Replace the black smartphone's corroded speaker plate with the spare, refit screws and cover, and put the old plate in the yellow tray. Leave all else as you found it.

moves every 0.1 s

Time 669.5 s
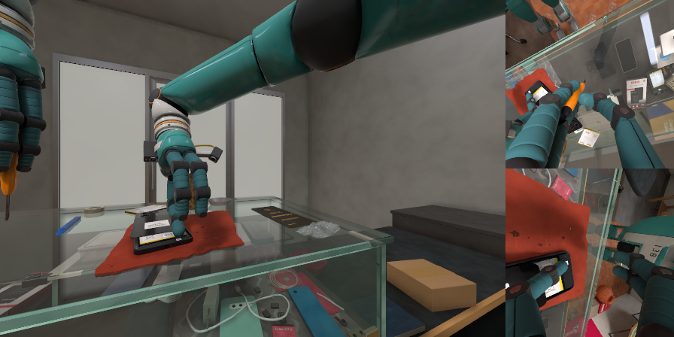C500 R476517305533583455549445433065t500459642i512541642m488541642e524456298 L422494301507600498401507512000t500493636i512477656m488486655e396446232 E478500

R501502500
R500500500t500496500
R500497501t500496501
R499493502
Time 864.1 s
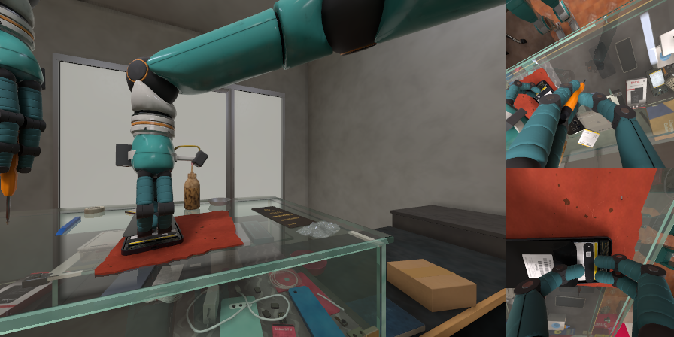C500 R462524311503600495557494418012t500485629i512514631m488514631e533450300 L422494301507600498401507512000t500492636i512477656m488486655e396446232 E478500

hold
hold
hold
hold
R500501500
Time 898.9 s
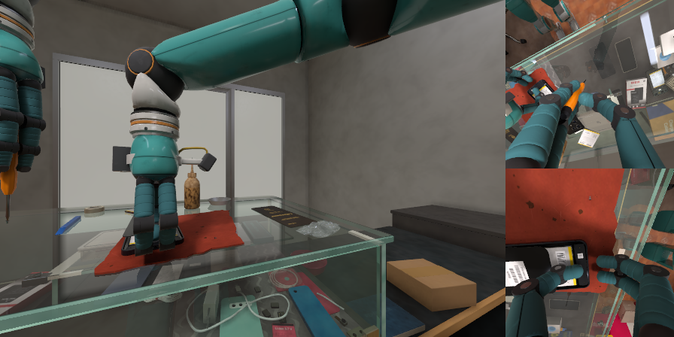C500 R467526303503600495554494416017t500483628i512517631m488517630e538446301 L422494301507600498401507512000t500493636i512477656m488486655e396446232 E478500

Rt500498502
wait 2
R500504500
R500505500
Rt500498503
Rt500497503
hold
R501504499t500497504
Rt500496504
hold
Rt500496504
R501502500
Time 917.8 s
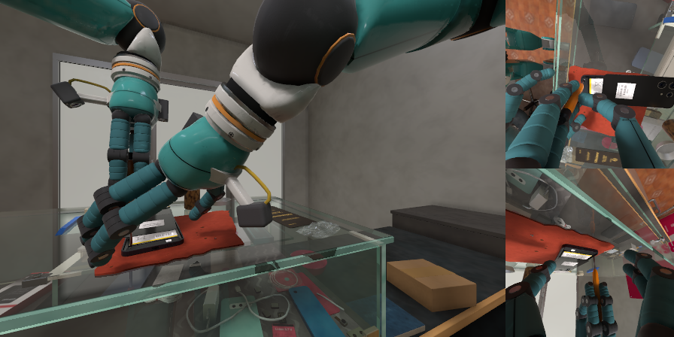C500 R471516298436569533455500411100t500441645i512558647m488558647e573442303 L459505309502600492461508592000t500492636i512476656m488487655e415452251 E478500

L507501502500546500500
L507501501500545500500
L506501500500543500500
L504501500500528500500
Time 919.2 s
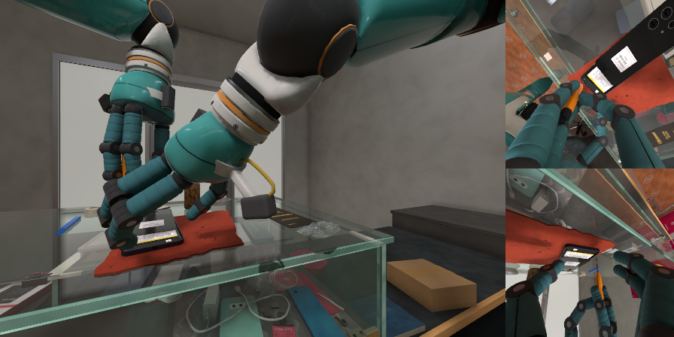C500 R474514299437571531450494413069t500454645i512539641m488541643e577441302 L460502310501600493523507597000t500493636i512477656m488487655e418453253 E478500

R537494516478520501500t500507493i500489489m500489488 L477484514500486483500
R538493516477520501500t500508490i500490494m500489493 L478483513500486482500
R536493515477520502500t500512487i500491498m500490498 L482484512500487482500
R533493514477520502500t500510490i500494499m500494499 L489487509500488484500
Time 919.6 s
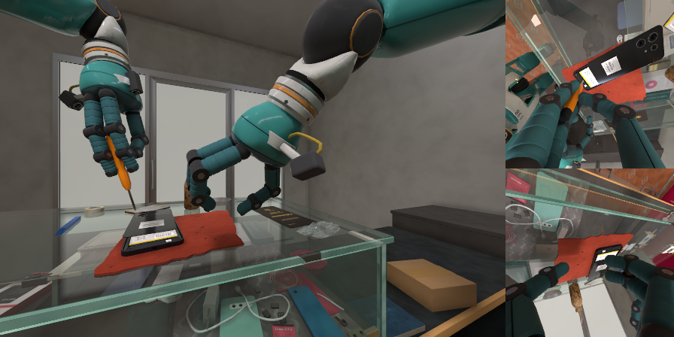C500 R491512306445580524427468439044t500465635i512526631m488526631e595440295 L452494316529596496503503600000t500492636i512477656m488487655e411455249 E478500

R524492510476521501500t500508495i500496500m500496500e519497488 L500490503500490487500
R514489506475522501500t500505499m500498500 L511493497500492490500
R505486502474522501500t500505500 L517495493500493491500
R501485499473522501500t500505500 L521496492500493492500
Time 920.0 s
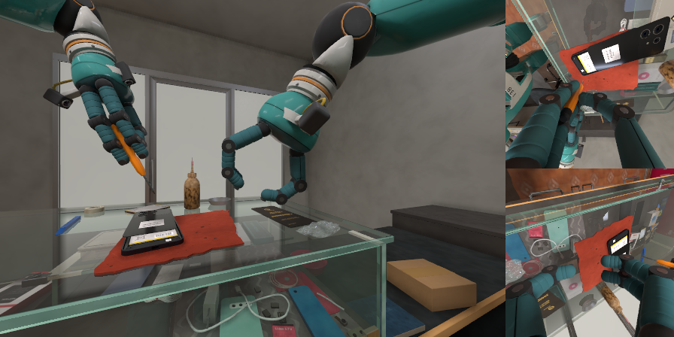C500 R498507309449586510415452481031t500473629i512522631m488522631e601439292 L455490316545589501490503599000t500493637i512477656m488487655e406457247 E478500

R499485498473523501500 L522497492500493492500
R498483498474523501500 L522497492500494491500e489502492
R497480498474523502500 L522497491500494491500e490502491
R497477498474522502500 L522496491500493492500
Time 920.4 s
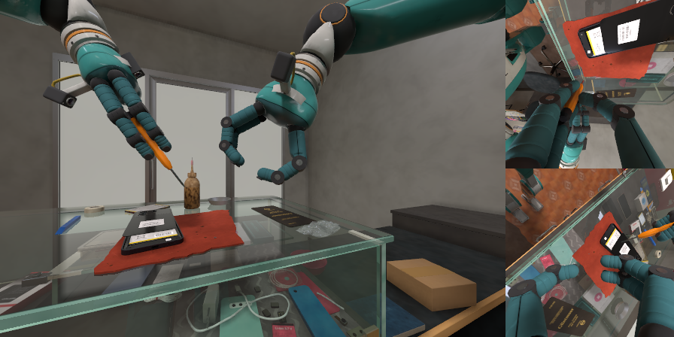C500 R497499308449586493417453531028t500477629i512522631m488522631e600439292 L465489312555583506481505598000t500493637i512477656m488487655e401459243 E478500

R498476498474522502500 L522495491500493492500
R498478498473523501500 L522498491500494491500
R498477499474522501500e500495497 L522497492500494491500
R498476498474522502500 L520496492500494492500
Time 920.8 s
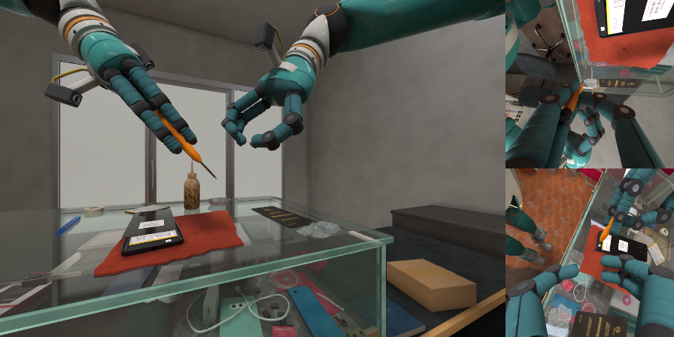C500 R496489307443580479436473572028t500477629i512522631m488522631e600438291 L475487309564576513472508596000t500493636i512477656m488487655e398461240 E478500

R498476497474523502500 L512498495500496495500
R498479498476521502500e507506499 L504500498
R494493497485513501500e503510504
R489508496e497510508
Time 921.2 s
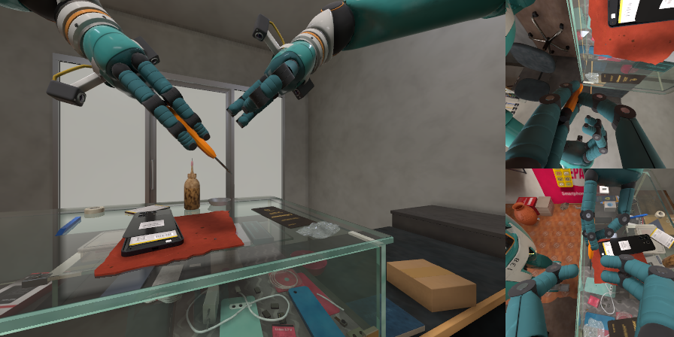C500 R494481305435571472460500592028t500477629i512522631m488522631e602440291 L479486307567573515469509595000t500492636i512477656m488487655e397461239 E478500

R486514495
R487514495
R493508496
hold
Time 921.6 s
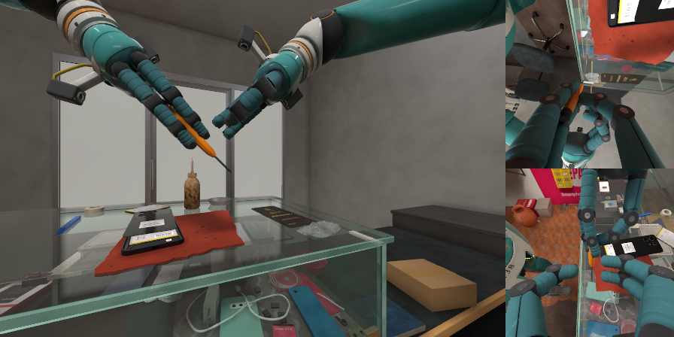C500 R489486303435571472461500592028t500477629i512522631m488522631e599441294 L478486307567573515469509595000t500493637i512477656m488487655e397461240 E478500

hold
hold
hold
R497508500499501500500
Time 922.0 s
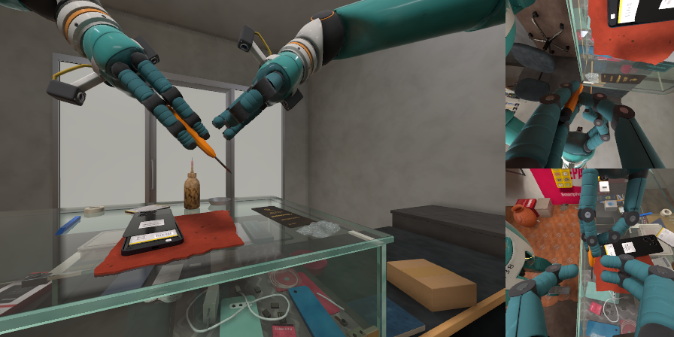C500 R489486303435571472461500592028t500477629i512522631m488522631e599441293 L478486307567573515469509595000t500493637i512477656m488487655e397461240 E478500

R494515500498502500500
R492516500498502500500
R492512499
R492510497
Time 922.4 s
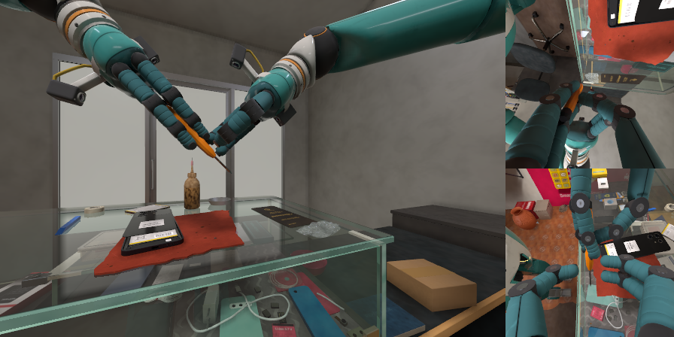C500 R486493302434570472463502593028t500477629i512522631m488522631e597443296 L478486307567573515469509595000t500492636i512477656m488487655e397461240 E478500

R492509496
R495506498
hold
R500500500
hold
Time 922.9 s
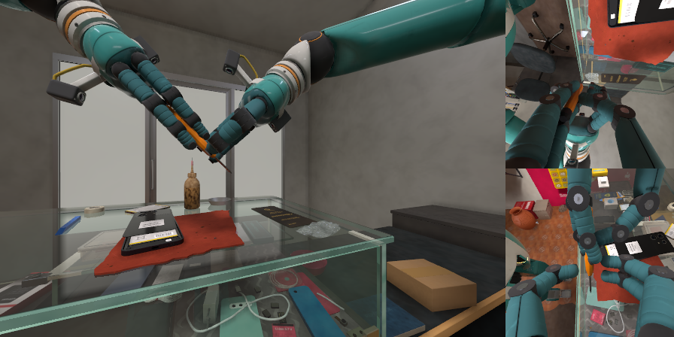C500 R484495302434570472463502593028t500477629i512522631m488522631e595443297 L478486307567573515469509595000t500493636i512477656m488487655e397461240 E478500

R500500500499500500500t500503500i500496500m500496500
Ri500495500m500495500
R500500500t500504500i500495500m500495500
Rt500503500i500495500m500495500
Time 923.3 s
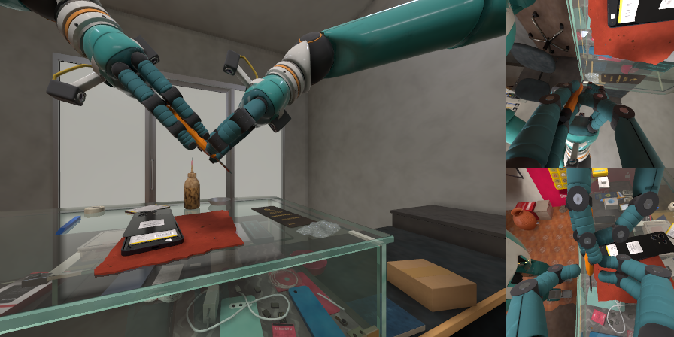C500 R484495302434570471463503593021t500480630i512518631m488518631e595444297 L478486307567573515469509595000t500493637i512477656m488487655e397461240 E478500

Rt500503500i500495500m500495500
Rt500503500i500495500m500495500
Rt500504500i500495500m500495500
Rt500504500i500495500m500495500
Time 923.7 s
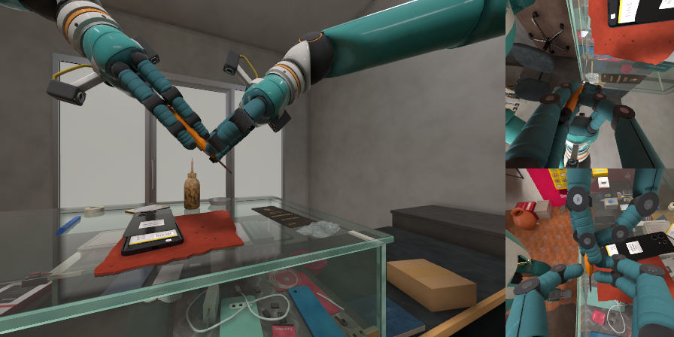C500 R484495302434570471463503593011t500484630i512513631m488512631e595444297 L478486307567573515469509595000t500492636i512477656m488487655e397461240 E478500

Rt500504500i500497500m500495500
Rt500504500i500500499m500495500
Rt500499500m500495500
Rt500502497i500495497m500498498
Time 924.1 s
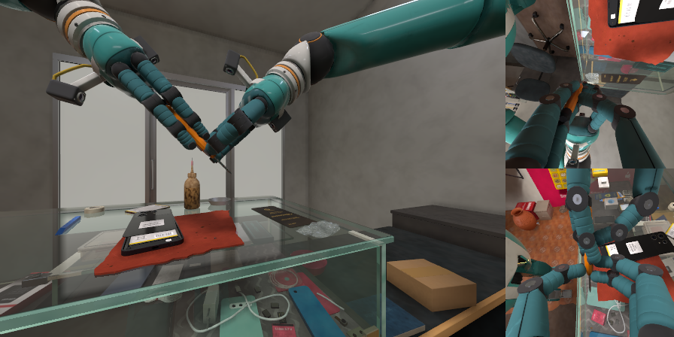C500 R484495302434570471463503593006t500486630i512512631m488508631e595444297 L478486307567573515469509595000t500492636i512477656m488487655e397461240 E478500

Rt500505496i500493497m500497497
Rt500504497i500495498m500499498
Rt500504498i500495498m500498498
Rt500504498i500494498
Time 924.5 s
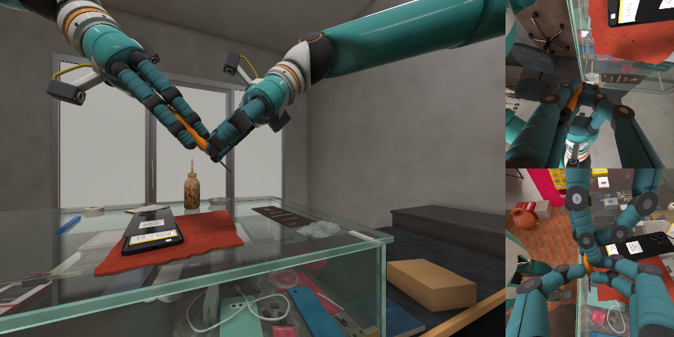C500 R484495302434570471463503593004t500487629i512511630m488507630e595444297 L478486307567573515469509595000t500493636i512476656m488487655e397461240 E478500

Rt500505497i500494497m500497498
Rt500506497i500493497m500496499
Rt500507496i500492496m500496498
hold
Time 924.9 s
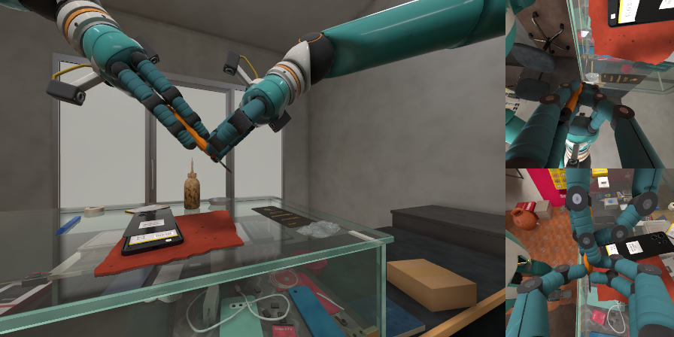C500 R484495302434570471463503593003t500488629i512510631m488506629e595444297 L478486307567573515469509595000t500492636i512476656m488487655e397461239 E478500

Rt500508496i500490495m500495498
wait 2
Rm500495498 Lt500520511i500484501m500501500
Lt500522512i500483501m500501500
Lt500523511i500483500m500501500
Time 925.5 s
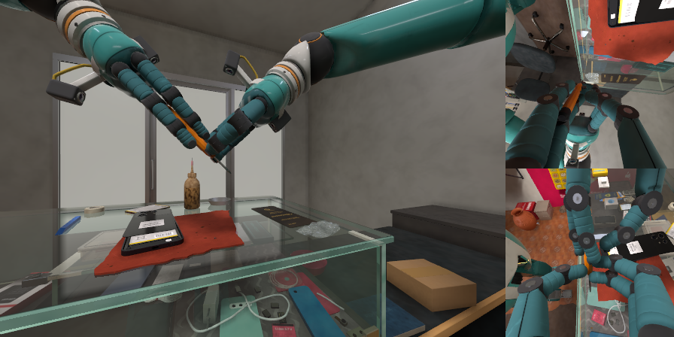C500 R484495302434570471463503593002t500488629i512510631m488506630e595444297 L478486307567573515469509595014t500506645i512465657m488486656e397461239 E478500

Lt500512502i500493499m500501500
Lt500509500i500493498
Lt500510500i500494498
Lt500513501i500494498
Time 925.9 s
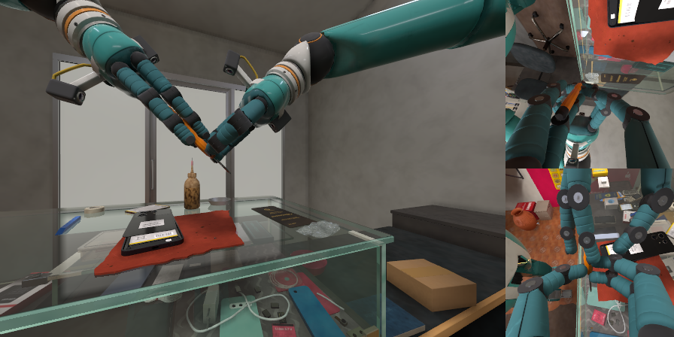C500 R484495302434570471463503593002t500488629i512509631m488506630e595444297 L478486307567573515469509595032t500520647i512456655m488485656e397461239 E478500

Lt500516501i500494498
Lt500517501i500494498
Lt500517500i500494498
Lt500516499i500496498
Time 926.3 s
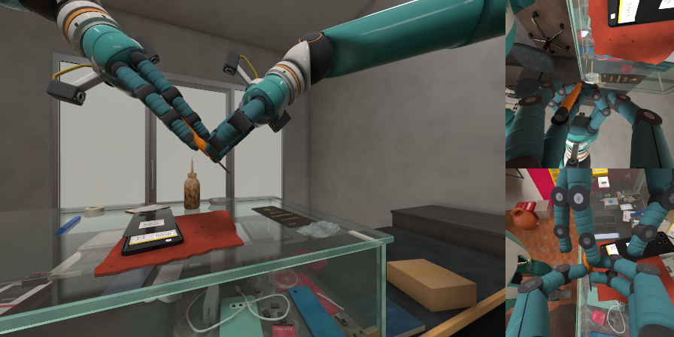C500 R484495302434570471463503593002t500488629i512509631m488506630e595444297 L478486307567573515469509595055t500539649i512449653m488485656e397461240 E478500

Li500498499
Lt500505499
L501499501
Rt500506497i500492496m500497499 L500496502
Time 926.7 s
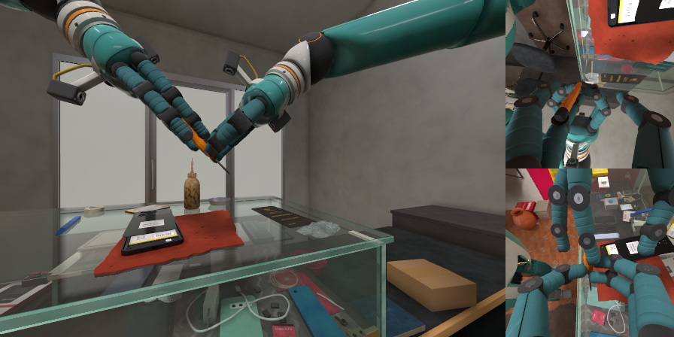C500 R484495302434570471463503593002t500488629i512509631m488505630e595444297 L479486308567573515469509595066t500549648i512447652m488485656e397461240 E478500

L494490499
L487484496t500498499i500499499
L482480494t500496499i500498497
L482479493t500495499i500496496
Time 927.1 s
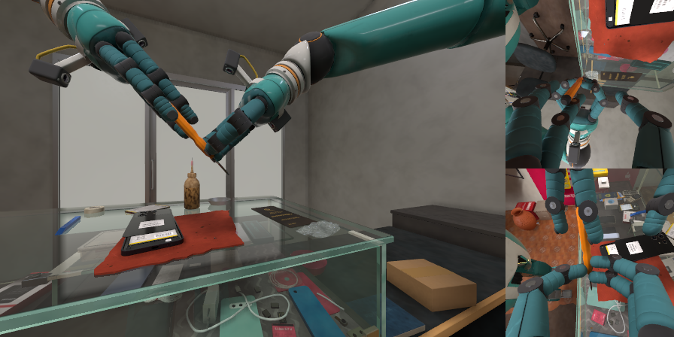C500 R484495302434570471463503593002t500488630i512509631m488506630e595443297 L474480306567573515469509595063t500547647i512447651m488486656e395459237 E478500

L482480494t500496499i500498497
L484482494t500497499i500500498
L490488496
L496496499i500500499
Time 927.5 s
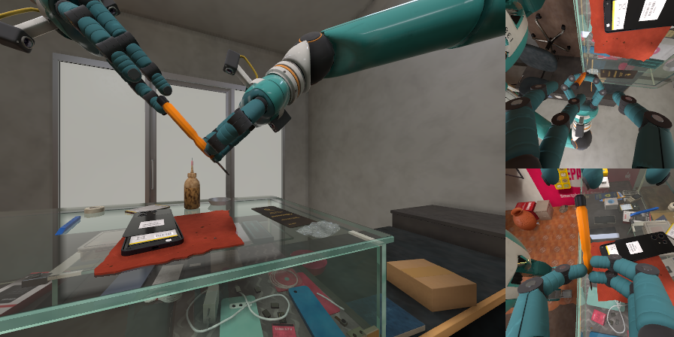C500 R484495302434570471463503593002t500488630i512509631m488506630e595444297 L467472304567573515469509595059t500543646i512446648m488486656e393456234 E478500

hold
hold
Lt500489503i500512505m500504500
Lt500465504i500538509
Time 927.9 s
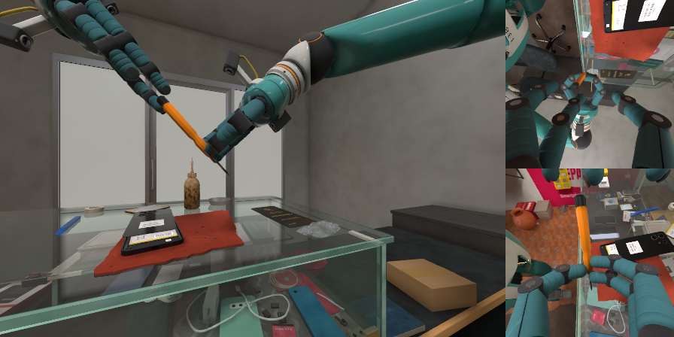C500 R484495302434570471463503593002t500488630i512509631m488506630e595444297 L467472304567573515469509595056t500540646i512448648m488487656e393456234 E478500

Lt500444498i500538508
Lt500433484
Lt500451481i500513500
Lt500471484i500508499
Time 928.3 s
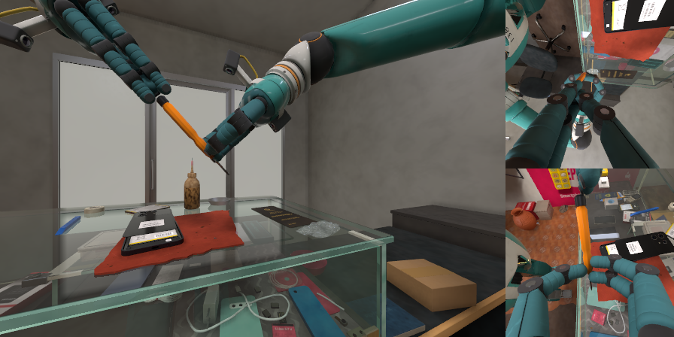C500 R484495302434570471463503593002t500488630i512509631m488506630e595444297 L467472304567573515469509595000t500484646i512479657m488482657e393456234 E478500

Lt500477484m500508498
Rt500507496m500498500 Lt500479485i500509499m500508499
Lt500482486m500506499
Lt500498498i500505500m500511499
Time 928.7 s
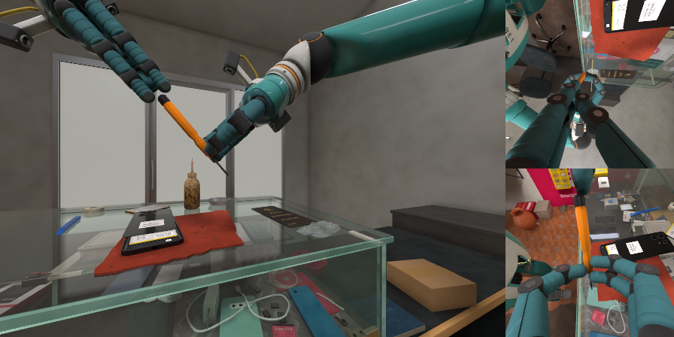C500 R484495302434570471463503593002t500488630i512509631m488506631e595444297 L467472304567573515469509595000t500480644i512477658m488478658e393456234 E478500

Lt500509501i500506499
Lt500515505m500512498
Lt500516505i500504499
Lt500516504
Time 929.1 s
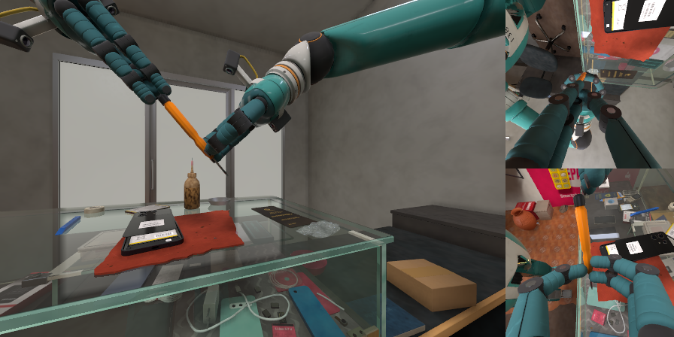C500 R484495302434570471463503593002t500488630i512509631m488506631e595444297 L467472304567573515469509595000t500494649i512483657m488489656e393456234 E478500

Lt500516503
Lt500516502
Lt500516501
Lt500516500
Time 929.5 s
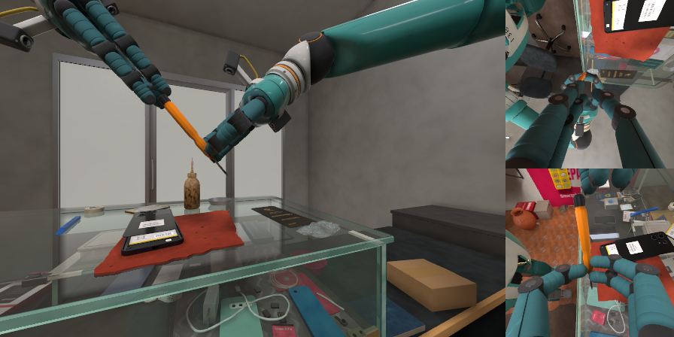C500 R484495302434570471463503593002t500488630i512509631m488506631e595444297 L467472304567573515469509595010t500514652i512483657m488491656e393456234 E478500

Lt500516499
Lt500513498
Lt500506497
Lt500500497
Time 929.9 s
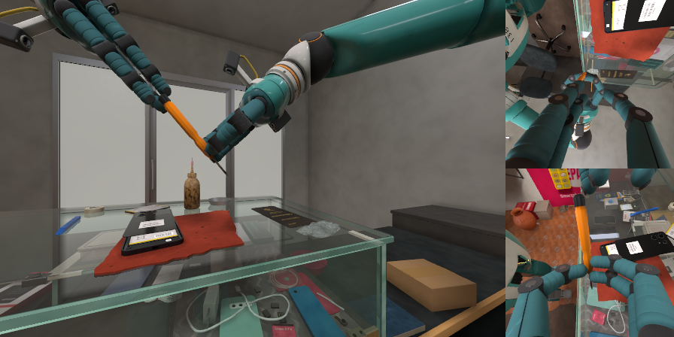C500 R484495302434570471463503593002t500488630i512509631m488506631e595444297 L467472304567573515469509595026t500530650i512483657m488491656e393456234 E478500

L500500499t500496497
L497497497t500494497
L495494494500500501500t500494497
L499494488499500504500t500494497
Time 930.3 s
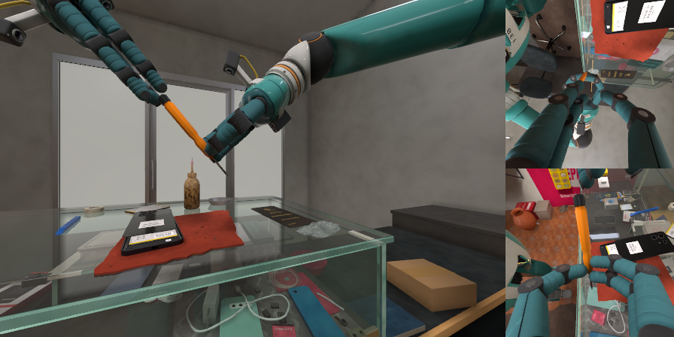C500 R484495302434570471463503593002t500488630i512509631m488506631e595444297 L466471303567573515469509595020t500524646i512483657m488491656e393455233 E478500

L504497484498500505500t500494496
L504499488
L501500496500499501500
hold
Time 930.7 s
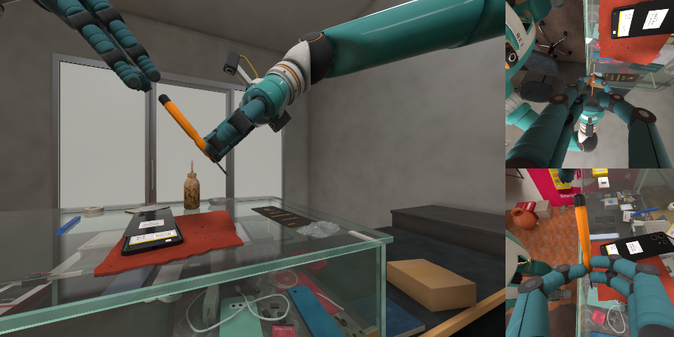C500 R484495302434570471463503593002t500488630i512509631m488506631e595444297 L467470298563576515468509594014t500518642i512483657m488491656e392453231 E478500

Lt500501501
L500500500
Lt500509504i500491501m500490501
Lt500526507i500475500m500469501
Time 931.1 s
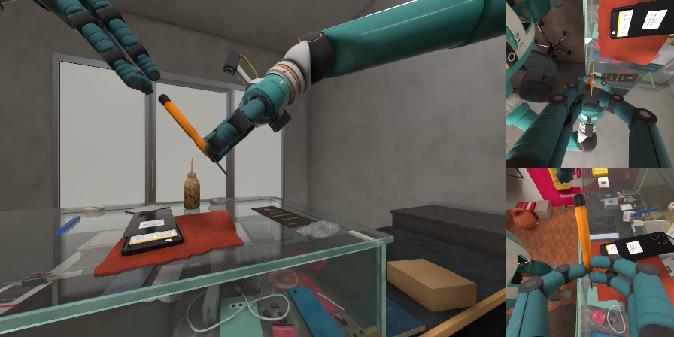C500 R484495302434570471463503593002t500488630i512509631m488506631e595444297 L467470298563576515468509594024t500524646i512479657m488486656e392453231 E478500

Lt500542505i500455494m500448496
Lt500545499i500455491m500451492
Li500470492
Lt500515496i500484495
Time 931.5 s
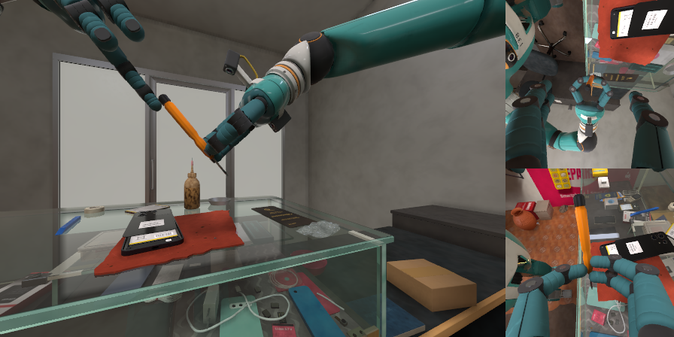C500 R484495302434570471463503593002t500488630i512509631m488506631e595444297 L467470298563576515468509594120t500571647i512433650m488435650e392453231 E478500

Lt500507497i500491496m500489495
Lm500493497
Lt500501500
Lt500486506i500507503m500507503
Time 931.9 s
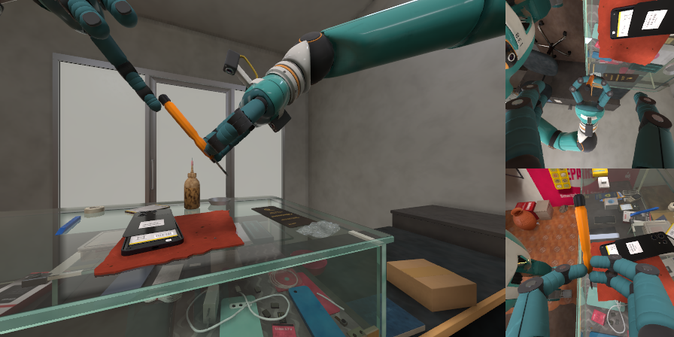C500 R484495302434570471463503593002t500488630i512509631m488506631e595444297 L467470298563576515468509594126t500575646i512427647m488427647e392453231 E478500

Lt500452511i500522508m500526509
Lt500422503i500545510m500548510
Lt500406481i500553506m500549506
Lt500428473i500538502m500541500
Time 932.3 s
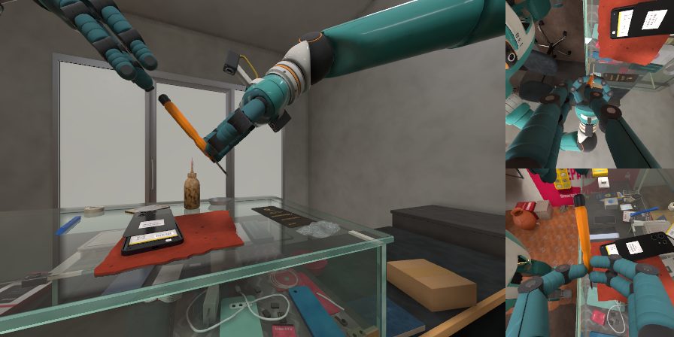C500 R484495302434570471463503593002t500488630i512509631m488506631e595444297 L467470298563576515468509594000t500485646i512473658m488474658e392453231 E478500

hold
hold
Lt500482487i500510499
Lt500501500i500513499m500510499
Lt500507502
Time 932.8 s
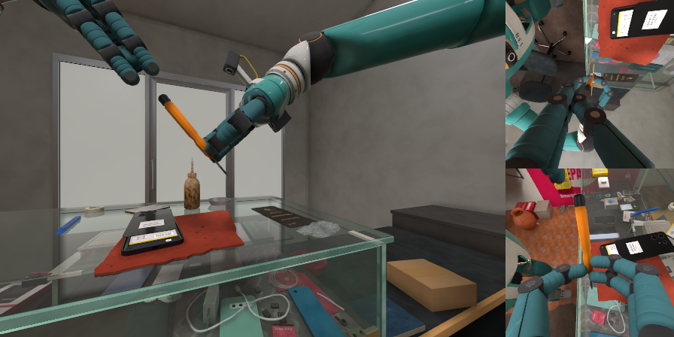C500 R484495302434570471463503593002t500488630i512509631m488506631e595444297 L467470298563576515468509594000t500479643i512474658m488476657e392453231 E478500

Lt500512505
Lt500516506
Lt500516505
Lt500516504
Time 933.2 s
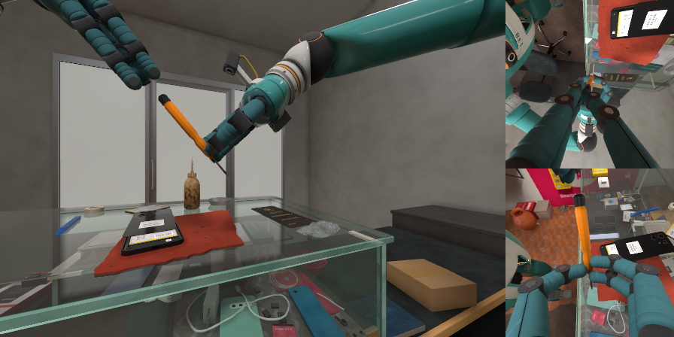C500 R484495302434570471463503593002t500488630i512509631m488506631e595444297 L467470298563576515468509594000t500495650i512485657m488485657e392453231 E478500

Lt500516503
Lt500516502
Lt500516501
Lt500516500
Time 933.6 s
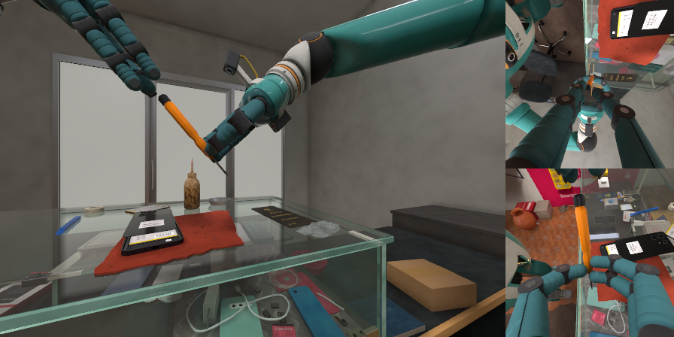C500 R484495302434570471463503593002t500488630i512509631m488506631e595444297 L467470298563576515468509594012t500515653i512487657m488486657e392453231 E478500

Lt500516499
Lt500515498
Lt500508498
L501501500t500505499
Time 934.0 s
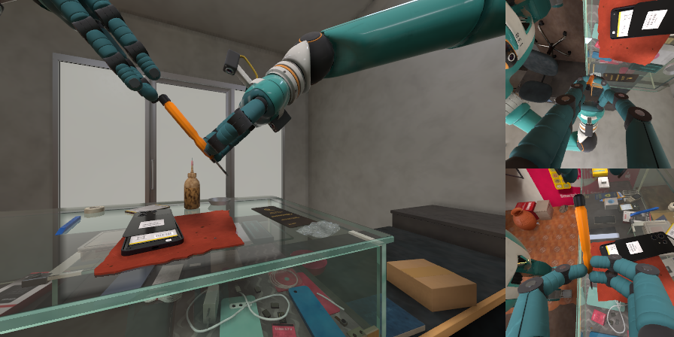C500 R484495302434570471463503593002t500488630i512509631m488506631e595444297 L467470298563576515468509594029t500532651i512487657m488486657e392453231 E478500

L504504499t500500499
L509508499501499500500t500499499
L511512502t500498499
L512515505t500498499
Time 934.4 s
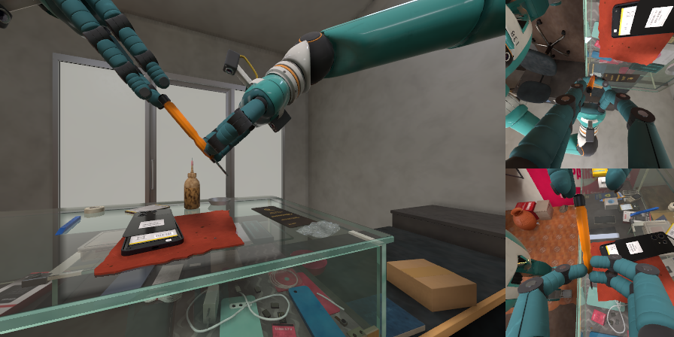C500 R484495302434570471463503593002t500488630i512509631m488506631e595444297 L470474298563576516467508594028t500532650i512487657m488486657e392454231 E478500

L512516506t500497499
L512516506t500497499
L512515505t500497498
L511514505
